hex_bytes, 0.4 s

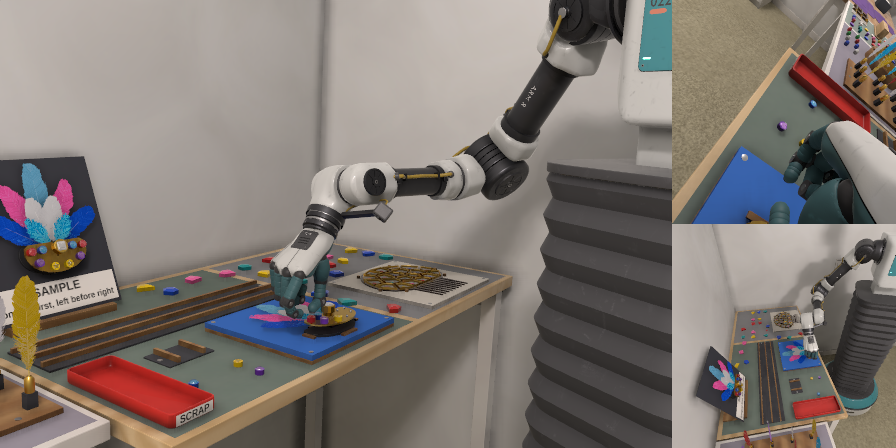R -37 337 1026, 1 100 0, -57 1 -82, 9, tips 18 30 107, 18 64 108, 6 43 74, -10 40 66, -22 39 59. Base. Camera 391, 1 18 98, 100 -4 0

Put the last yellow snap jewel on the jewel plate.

752A788697EE805B6DE8B800800800800800800800800800800800800800800800800800800
